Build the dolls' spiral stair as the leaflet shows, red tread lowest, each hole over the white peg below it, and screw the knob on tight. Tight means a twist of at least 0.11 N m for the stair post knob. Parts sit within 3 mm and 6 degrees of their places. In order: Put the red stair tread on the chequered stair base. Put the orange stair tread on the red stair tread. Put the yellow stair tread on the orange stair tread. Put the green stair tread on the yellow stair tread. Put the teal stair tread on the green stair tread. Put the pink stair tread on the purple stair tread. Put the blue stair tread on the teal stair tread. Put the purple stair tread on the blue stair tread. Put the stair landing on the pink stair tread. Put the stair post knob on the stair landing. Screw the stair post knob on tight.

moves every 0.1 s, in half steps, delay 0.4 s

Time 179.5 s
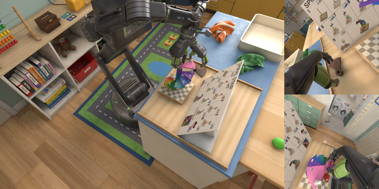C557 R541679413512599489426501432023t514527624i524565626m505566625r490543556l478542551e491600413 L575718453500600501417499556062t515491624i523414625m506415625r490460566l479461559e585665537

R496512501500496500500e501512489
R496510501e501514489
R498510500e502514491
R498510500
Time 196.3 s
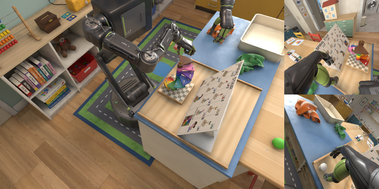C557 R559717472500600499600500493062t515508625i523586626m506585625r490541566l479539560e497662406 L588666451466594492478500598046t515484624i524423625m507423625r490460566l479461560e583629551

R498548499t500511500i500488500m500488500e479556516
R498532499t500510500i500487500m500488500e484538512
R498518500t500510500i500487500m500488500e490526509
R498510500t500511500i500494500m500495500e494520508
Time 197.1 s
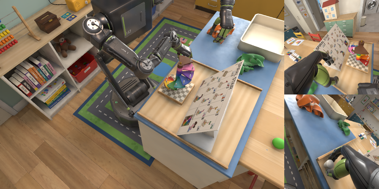C557 R558730472499600499600501493026t515524625i524566626m506566625r490541566l479539560e491679410 L588666451466594492478500598046t515484624i524423625m507423625r490460566l479461560e583629551

Rr500500497
R498498500t502514496i499492497m500494498r500500497l501501497
R498480499e499504504
R498454499i499492498r500500497e499504504
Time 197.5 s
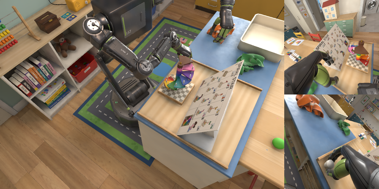C557 R558731472499600499600501493025t515525624i524565626m506565625r490541565l479539559e490681411 L588666451466594492478500598046t515484624i524423625m507423625r490460566l479461560e583629551

R498426499500496500500t501514497r500501497l500500498e508484498
R495406497500488500500e520450481
R493400487500468500500r500501497l500500498e516428457
R490408478500450500500e505408437
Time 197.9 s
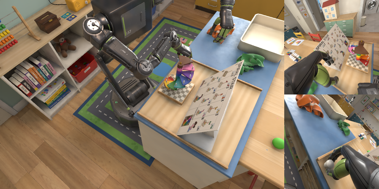C557 R558730472499600499600501493024t515525624i524565626m506564625r490541562l479540555e490681411 L588666451466594492478500598046t515484624i524423625m507423625r490460566l479461560e583629551

R488416470500442500500e494386425
R484422463500442500500t502514497r500501499l500501499e485386434
R483426459500442500500e472396439
R483426457502442500500e467424451
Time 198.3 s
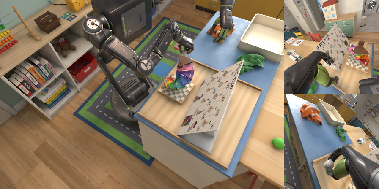C557 R558710471499600499600501505024t515525624i524565626m506564625r490541558l479540553e492673406 L588666451466594492478500598046t515484624i524423625m507423625r490460566l479461560e583629551

R484428452502442501500
R483430451502442501500
R481430449502440500500
R480434445500440500500
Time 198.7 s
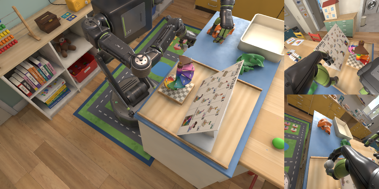C557 R556695464500600499591501541024t515525624i524565626m506564625r490542557l478540552e489650391 L588666451466594492478500598046t515484624i524423625m507423625r490460566l479461560e583629551

R479440441500442502500
R478448436500442502500
R476458428500442500500
R472472422500442500500
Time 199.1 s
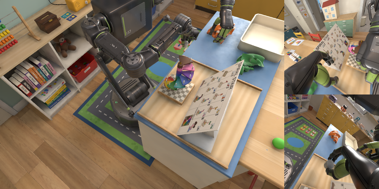C557 R553677453500600500561500579024t515526624i524565626m506564625r490542556l478541551e483643385 L588666451466594492478500598046t515484624i524423625m507423625r490460566l479461560e583629551

R471486419499442502500e505482505 Le500500500
R471496417499444502500e505466503
R472504420499454502500e495460497
R474510428498466500500e488462493
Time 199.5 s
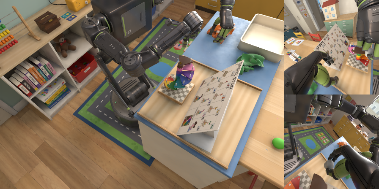C557 R549665439501600500522500598024t515526624i524565626m506564625r490542556l478541551e483641385 L588666451466594492478500598046t515484624i524423625m507423625r490460566l479461560e583629551

R481518449498482500500e488474493
R489520474e495490495
R495516489i498491497l500501500
hold
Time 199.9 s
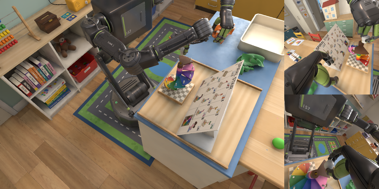C557 R544662423500600500485500599024t515526625i524565626m506564625r490542556l478541551e482636384 L588666451466594492478500598046t515484624i524423625m507423625r490460566l479461560e583629551

hold
hold
R496502501
R496506501500498500500
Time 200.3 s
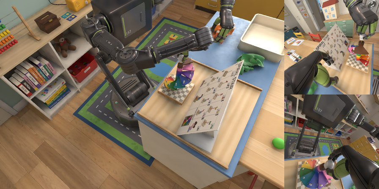C557 R541666414500600500474500597024t515525625i524565626m506564625r490542556l478541551e480633382 L588666451466594492478500598046t515484624i524423625m507423625r490460566l479461560e583629551

R496510501
R497512503
R496512501
R496512501
R498510500
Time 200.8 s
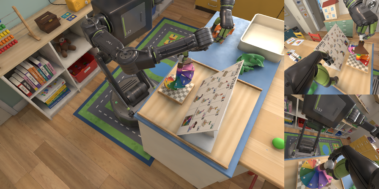C557 R541667414500600499474501596024t515525625i524565626m506564625r490543556l478542551e480633382 L588666451466594492478500598046t515484624i524423625m507423625r490460566l479461560e583629551

R498508500
R496508501
R496506501
R496504501
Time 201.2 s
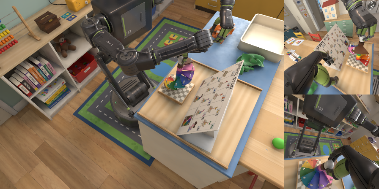C557 R541669414499600499473501596024t515525625i524565626m506564625r490543556l478542551e480635382 L588666451466594492478500598046t515484624i524423625m507423625r490460566l479461560e583629551

hold
hold
R498502500
hold
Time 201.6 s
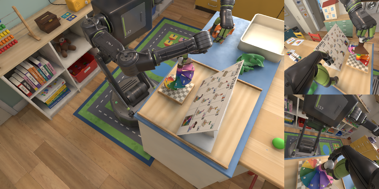C557 R541670414500600499473501596024t515525625i524564625m506564625r490543556l478542551e480636382 L588666451466594492478500598046t515484624i524423625m507423625r490460566l479461560e583629551

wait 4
R496502499500524500500 L487506497502492510500t500495500i500504500m500505500
R495502497500554500500 L477512491503484522500
R495502497500582500500 L468514489505478530500t500495500i500504500m500505500
R496502499500602498500e416490453 L466514488506474533500t500495500i500504501m500505500
R496502499501608498500 L464516488509472537500t500496500i500504501
R496502499501608498500e420462470 L464518488510472539500t500499500i500499500m500501500
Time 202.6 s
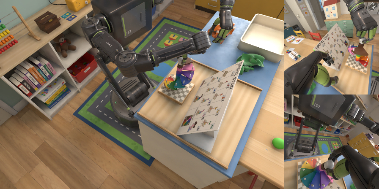C557 R541670414499600499486501599024t515525625i524564625m506564625r490543556l478542551e478636381 L586667451461592492474498597042t515482625i524425625m507425625r490460566l479461560e583629551

R496502499502600500500 L467516490510472539500t500494499i500503499m500503499r500500499l500500499
R494502501502590500500e453440495 L467514492511472536500t500499500i500502500m499500500r500500501l501500500
R494502501500584500500 L469514491511472534500
R494502501500584500500t504514496 L469514491513474536500m500499500r500500501
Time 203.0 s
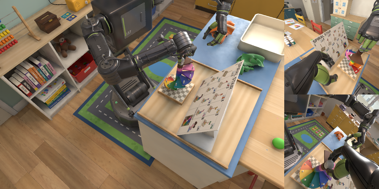C557 R541670414500600499556501583024t514525625i524564625m506564625r490543556l478542551e462635372 L579669448441579487458483589031t515476625i524430626m507431625r490460566l479461560e583630551

R496502501500584500500e505456513 L469514491514472538500
R496502501500588500500e527474516 L469514491516470537500
R496502501498594500500 L469516491517468541500
R497502503498600500500 L469518491519466545500
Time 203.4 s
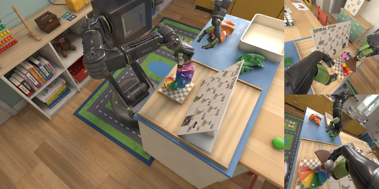C557 R541670414499600500595501530024t514526624i524565625m506565625r490543556l478542551e451623370 L572672445424562478448463577029t515475624i524431626m506431625r490460566l479461560e584631550

R497502503498606500500 L469518493522464548500
R497502503498610500500 L467520494523464550500
R499500502498614500500e587470569 L469520493524462548500
R499500502498614500500 L472520495526464547500e503510495
